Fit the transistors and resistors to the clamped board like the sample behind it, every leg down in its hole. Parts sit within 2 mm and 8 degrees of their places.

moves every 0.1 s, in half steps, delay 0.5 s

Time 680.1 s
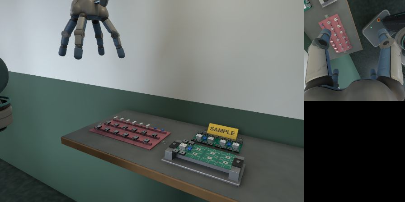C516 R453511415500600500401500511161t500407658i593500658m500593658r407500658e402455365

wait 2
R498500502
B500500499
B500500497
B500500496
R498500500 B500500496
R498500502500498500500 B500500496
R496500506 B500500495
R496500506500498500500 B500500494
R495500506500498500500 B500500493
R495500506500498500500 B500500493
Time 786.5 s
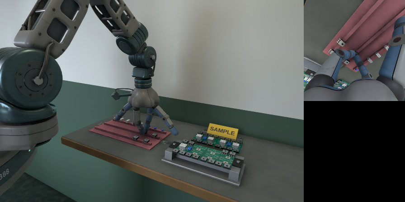C516 R495579429504600506551493586001t500490658i624500638m500510658r376500638e459466383

Ri495500504r505500504
Ri495500504r505500504
hold
hold
R500500500
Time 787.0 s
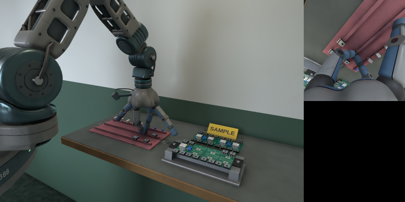C516 R495580429504600506551493586002t500490658i621500641m500510658r379500641e459467383

hold
R500496500
R500488500
R500480498i499500501r501500501
R507468493
R519460486
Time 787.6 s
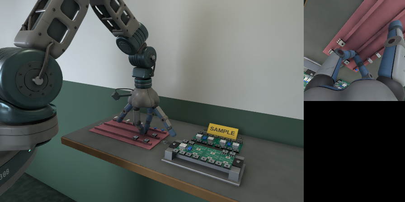C516 R495580429504600506551493586002t500490658i616500645m500510658r384500645e459467383

R538458473
R555464459
R572476448
R584488441
R587496439
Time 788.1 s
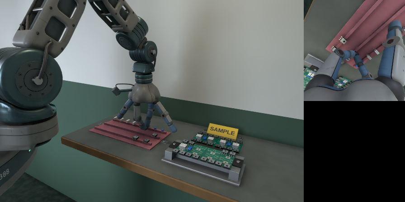C516 R496574428504600506551493586002t500490658i615500646m500511658r385500646e458465380

R589500437
R587500437
R587500439
R587500439
R584502441
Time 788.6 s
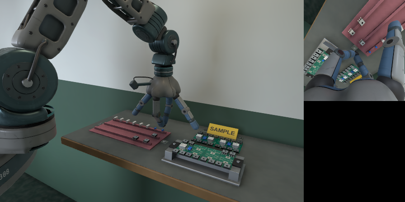C516 R513567415503600506551493586002t500490658i615500646m500511658r385500646e462465372

R574504446
R562506453
R549510464
R536514475
R521516486
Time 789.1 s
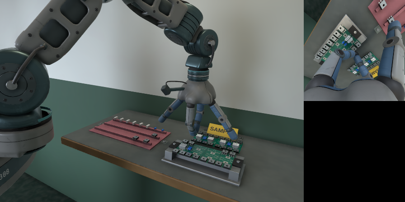C516 R536567399503600506551493586002t500490658i615500646m500511658r385500646e475471366

R508514495
R502508500
hold
hold
hold
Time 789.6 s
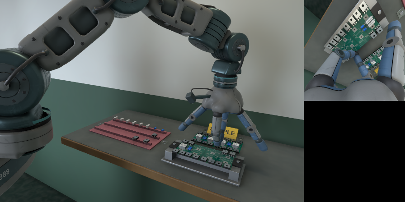C516 R550570388503600506551493586002t500490658i615500646m500511658r385500646e484479362

R500504500
R500510500
R500510498
R500508500
R500506500
R500506500
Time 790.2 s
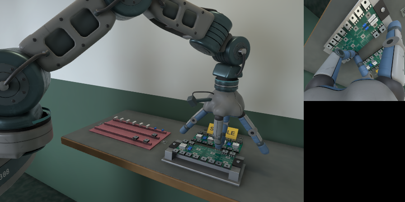C516 R551572388504600506551493586002t500490658i615500646m500511658r385500646e485480362

hold
hold
hold
R500502500
Ri501500499r499500499
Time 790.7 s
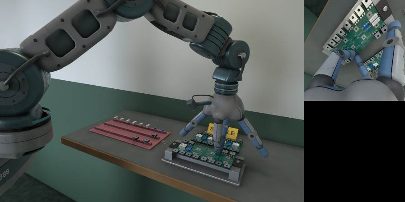C516 R551574388504600506551493586002t500490658i615500646m500511658r385500646e486481362

R500502500t500501499i503500498m500498499r497500498
Rt500497499i506500495m500502499r494500495
Rt500494500i508500493m500505500r492500493
hold
hold
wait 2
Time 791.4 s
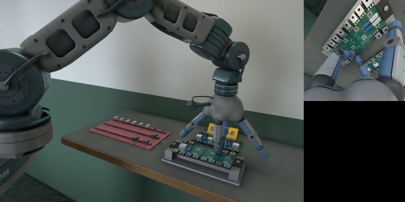C516 R551575388504600506551493586002t500490658i616500645m500511658r384500645e486481362

R500498500
R500492500
R498484500
R486476505
R471472512t500495500m500506500
R450474522t500493500m500507500
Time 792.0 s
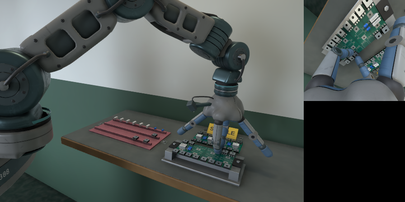C516 R551575388504600506551493586013t500484658i624500639m500516658r376500638e486481362

R432482530
R417490537
R405494542
R401498544
R399500546
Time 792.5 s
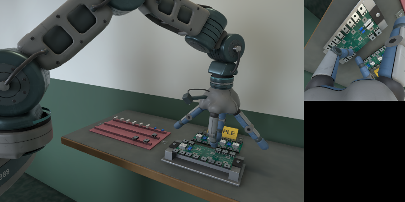C516 R547569390504600506551493585018t500482658i624500638m500518658r376500638e483478362

R401500546
R401500544
R401500544
R405502542
R415510539
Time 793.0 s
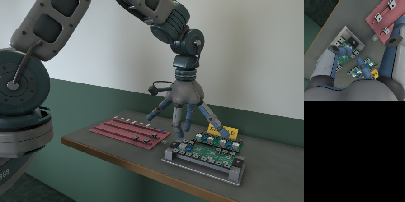C516 R523567401504600506551493585026t500477658i624500638m500522658r376500638e469467364

R430518532
R452526522
R469530513
R484526505
R496518502
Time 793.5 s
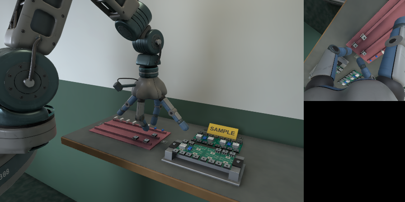C516 R497568412504600506551493585026t500477658i624500638m500523658r376500638e455460367

R500510500
hold
hold
hold
R502508500t500502499m500496499
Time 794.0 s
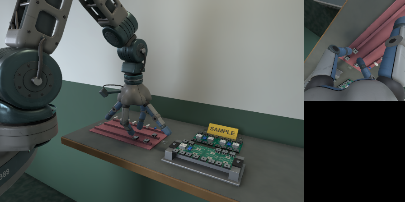C516 R487575417504600506551493586026t500477658i624500638m500523658r376500638e452460372

R502516500t500503499i498500502m500496498r502500502
R500518500t500505500i500500499m500495500r500500499
R498516500
R500512500t500499500m500500501
R500506500t500502499i499500501m500497499r501500501
R500502500t500501500i500500499m500499500r500500499
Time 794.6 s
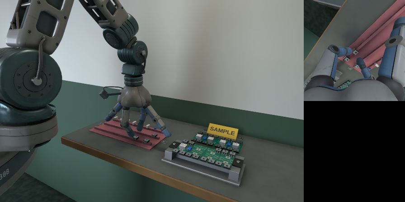C516 R487576417504600506551493586026t500478658i624500638m500522658r376500638e453460373

Rt500503499i499500501m500496498r501500501
Rt500503501i501500499m500496501r499500499
Rt500504501
Rt500504501m500497501
Rt500505500m500495500
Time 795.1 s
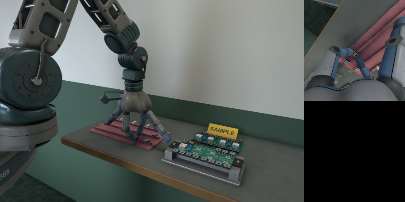C516 R488580417504600506551493586018t500481657i624500638m500518657r376500638e454462375

Rt500506500m500494500
Rt500506500m500494500
Rt500502499m500498499
Rt500503497i498500502m500497497r502500502
Ri496500503r504500503
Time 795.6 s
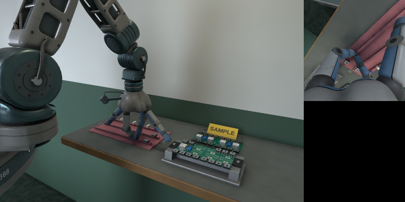C516 R487580417504600506551493586008t500486658i624500638m500513658r376500638e454462375

Ri496500504r504500504
Ri496500504r504500504
Ri494500504r506500504
Ri498500502r502500502
Ri498500501r502500501
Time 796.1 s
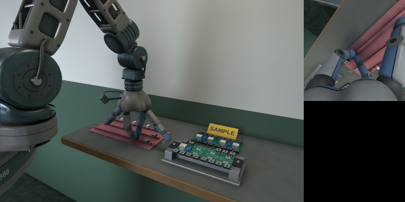C516 R487579417504600506551493586002t500489658i624500638m500510658r376500638e454462375

Ri498500502r502500502
R500498500
hold
R500494500i502500499r498500499
R500486500i503500497r497500497
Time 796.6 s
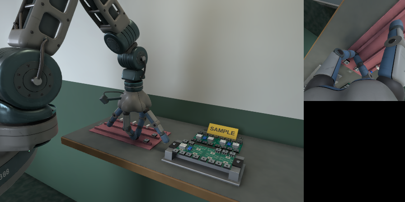C516 R487580417504600506551493586002t500489658i617500644m500510657r383500644e454462375

R504474498
R512464495
R529460488
R548460478
R566468471
R581480463
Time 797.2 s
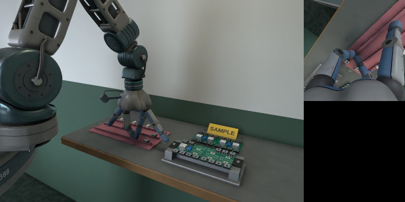C516 R487578417504600506551493586002t500490657i617500645m500510657r383500645e453461374

R589492461
R593498458
R593500460
R591500461
R591502461
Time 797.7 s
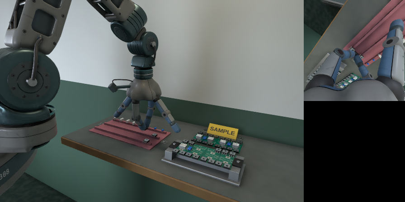C516 R497568412504600506551493586002t500490657i618500643m500510657r382500643e454460368

R591502461
R585502463
R574504468
R558508473
R545514480
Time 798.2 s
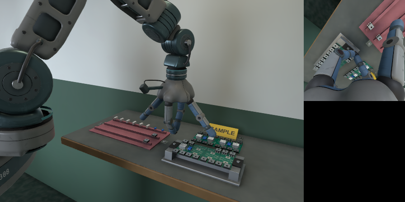C516 R521567402503600506551494586002t500490657i618500643m500510657r382500643e467465365

R529516488
R514514495
R504510500
hold
hold
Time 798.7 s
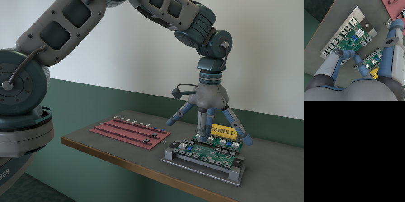C516 R542568392503600506551494586002t500490657i618500643m500510657r382500643e479474363

hold
R500504500
R500510500
R500510500
R500508500
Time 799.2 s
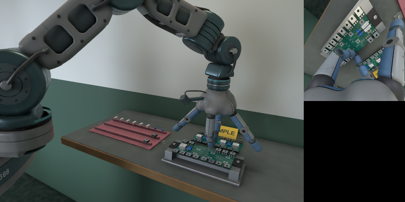C516 R546572391503600506551493586002t500490657i618500643m500510657r382500643e483477363

R500506500
R500506500
hold
hold
hold
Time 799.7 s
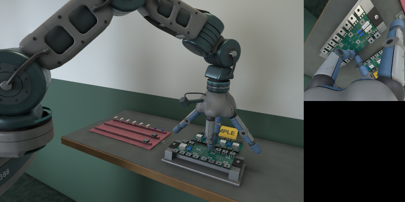C516 R546573391503600506551493586002t500490657i618500643m500510657r382500643e483478364

R500502500
hold
R500502500t500501499i502500498m500498499r498500498
Rt500497500i504500496m500502500r496500496
Rt500495500i505500495m500505500r495500495
Rt500495500i504500496m500506500r496500496
Rt500497500m500504500
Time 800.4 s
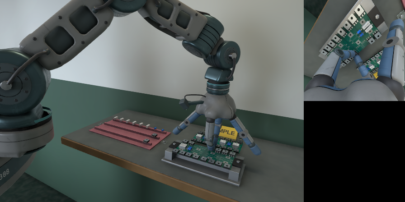C516 R546574391504600506551493586002t500490657i618500643m500510657r382500643e483478364

hold
hold
hold
R500494500
R498486500
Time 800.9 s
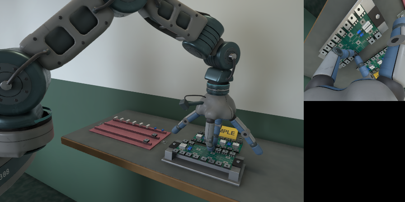C516 R546575391504600506551493586010t500485657i623500639m500514657r377500639e483478364

R489476507
R477470516t500493500m500506500
R460474529m500507500
R447480542e464476507
R434488551e461476513
R424494556
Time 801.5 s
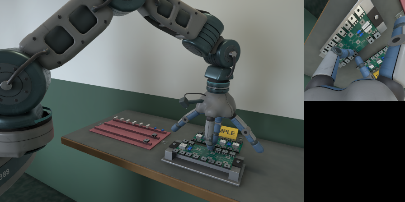C516 R546573391504600506551493586013t500484657i624500638m500516657r376500638e483478364

R419498561
R419500561
R420502559
R422504558
R432510552
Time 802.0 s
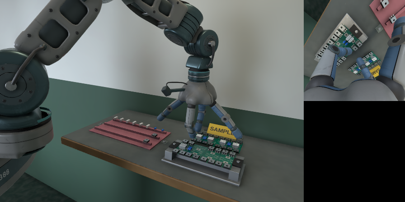C516 R533567401504600506551493585026t500477657i624500638m500522657r376500638e475471366

R443518543
R462526527
R475530518
R489526507
R496518502
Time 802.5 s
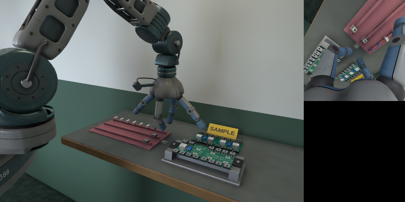C516 R512568417504600506551493586026t500477657i624500638m500523657r376500638e464466372

hold
R500502500
hold
hold
R500508500t500501499i500500501m500498499r500500501
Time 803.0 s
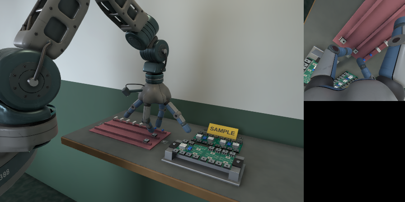C516 R504575423504600506551493585026t500477657i624500638m500523657r376500638e461466378

R500518500i498500502m500497499r503500502
R500520500t500504500i501500500m500496500r499500500
R502514500t500503501r499500499
R500510500t500503501i501500499m500497501
R500506500t500499500m500499500
R500504500t500502499i498500502m500497499r502500502
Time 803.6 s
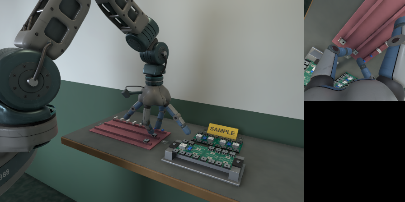C516 R504577423504600506551493586025t500478657i624500638m500522657r376500638e462467378

Rt500501500i500500499m500499500r501500500
Rt500502500i498500502m500497499r501500501
Rt500503501i501500499m500497501r499500499
Rt500504500m500496500
Rt500505500m500496501
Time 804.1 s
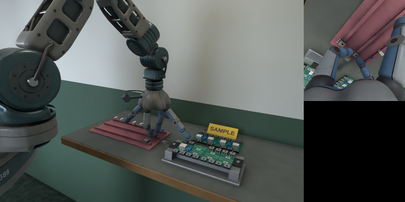C516 R504580423503600506551493586018t500481657i624500638m500518657r376500638e463468380

Rt500505500m500495500
Rt500505500m500495500
Rt500505500m500495500
Rt500500499m500494500
Rt500503498i499500501m500497498r501500501
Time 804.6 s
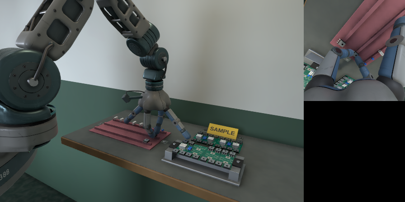C516 R504580423504600506551493586010t500485657i624500638m500514657r376500638e463468380

Rt500503498i497500502r503500502
Ri497500503r503500503
Ri496500504r504500503
Ri495500504r505500504
Ri497500502
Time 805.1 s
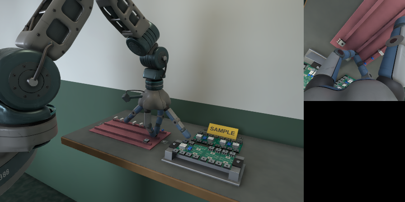C516 R504579423504600506551493586002t500488658i624500638m500509658r376500638e463468380

hold
R500500500i498500501r502500502
hold
R500498500
R500496500
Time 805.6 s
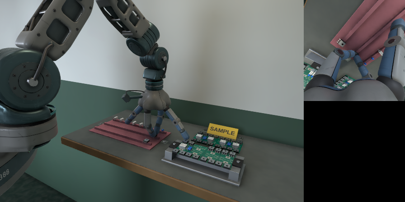C516 R504580423504600506551493586002t500489658i618500643m500510657r381500643e463468380

R500490500r499500499
R502480498
R507466493
R519458484r501500501
R538458471
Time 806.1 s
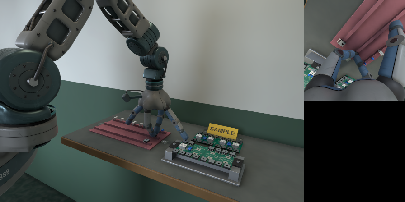C516 R504579423504600506551493586002t500489657i616500644m500510657r384500645e463468380

R557466455
R572478444r498500498
R581488437
R585496435
R585500435r502500501
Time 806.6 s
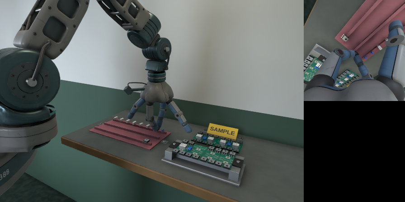C516 R507572421504600506551493586002t500489657i616500644m500510657r383500644e462466376

R576504442
R564508449
R549512462
R536514473
R521516484
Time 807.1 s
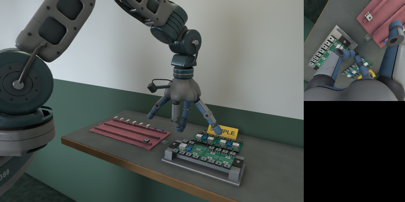C516 R527567405503600506551493586002t500489657i616500644m500510657r382500643e469468369

R507514493
R502508500
hold
hold
hold
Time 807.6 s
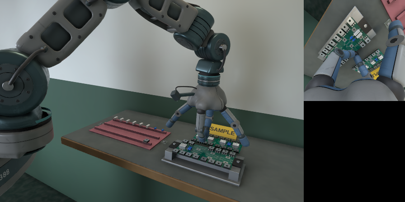C516 R541570394503600506551493586002t500489657i616500644m500510657r385500645e479474364

R498504500
R498510498
R500510498
R502508500
R500506500
R500506500
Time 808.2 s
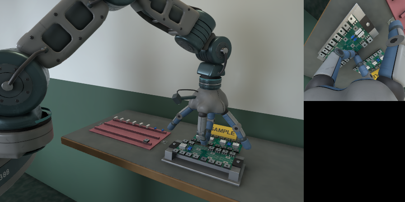C516 R542572394504600506551493586002t500489657i616500644m500510657r385500645e480475364

hold
hold
hold
R500500500
R500502500t500502499
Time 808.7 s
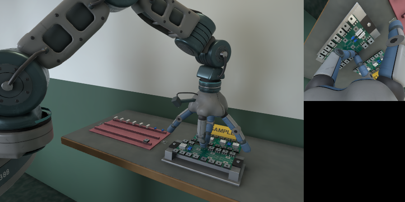C516 R542574394503600506551493586002t500490657i616500644m500510657r385500645e480476364

Rt500500499i502500499m500498499r497500498
Rt500497500i504500497m500502500r494500496
Rt500495500i507500494m500505500r493500495
Ri506500495m500506500r494500495
Rt500497500m500504500
hold
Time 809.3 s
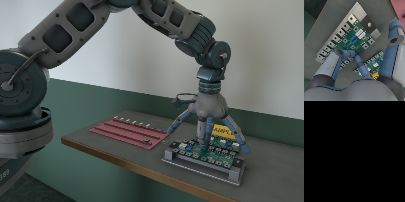C516 R542575394504600506551493586002t500490657i616500644m500511658r385500645e481476364

hold
hold
R500494500
R496484500
R484474505
R469472513t500494500m500506500
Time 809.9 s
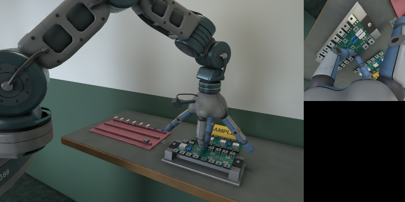C516 R542575394504600506551493586013t500484657i624500638m500516657r376500638e481476364

R447476520498500498500t500493500m500507500
R428482528498500496500
R411488535498500494500
R399494540496500494500
R395500541496498494500
R397504540496498494500
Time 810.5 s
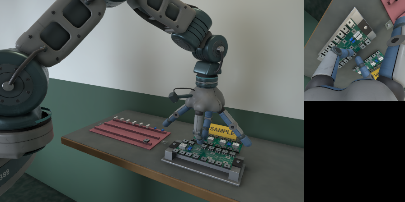C516 R538570395504600506551493586015t500483657i624500638m500517657r376500638e477473364

R410510533496500494500
R424516530496500496500
R446526522498500498500
R467532513
R484528505500500500500
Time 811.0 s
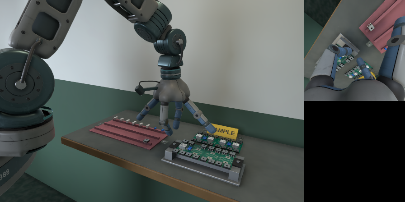C516 R515567404509600503551493586026t500477657i624500638m500523657r376500638e460463367

R494518500
R498508500
R500502500
hold
hold
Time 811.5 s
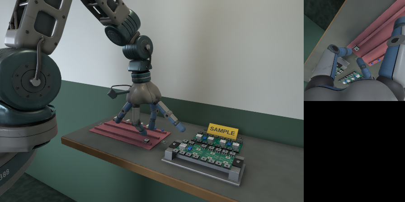C516 R497573411513599500550493586027t500477657i624500638m500523657r376500638e452460371

R500508500t500501500m500498499
R500516500i497500503m500497499r502500502
R500518500t500504500i501500500m500495500r500500499
R500516500t500504500
R500512500t500504501m500497501
R500508500t500502499i499500500m500498499r501500500
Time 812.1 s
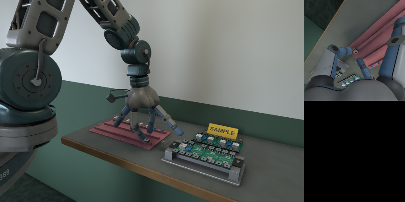C516 R496575411513599501550493586027t500477657i624500638m500523657r376500638e453461373

Rt500502499i498500502m500497499r502500502
Rt500502499i499500500r501500500
Ri498500502m500498499r502500502
Rt500503501i501500499m500497501r499500499
Rt500503501
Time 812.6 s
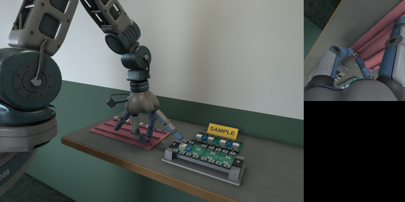C516 R496579412513599501550493586017t500482657i624500638m500518657r376500638e455462375

Rt500504501i502500498m500497501r498500498
Rt500505500m500496500
Rt500505500m500495500
Rt500506500m500495500
Rt500501500m500499500
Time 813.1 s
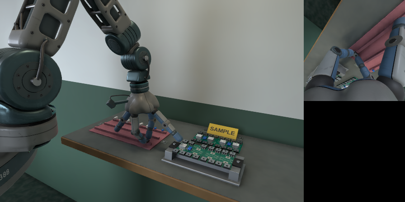C516 R496580411513599501550493586011t500485657i622500640m500515656r378500640e455462375

Rt500502498i498500502m500497498r502500502
Ri495500504r505500504
Ri494500505r506500505
Ri495500504r505500504
hold
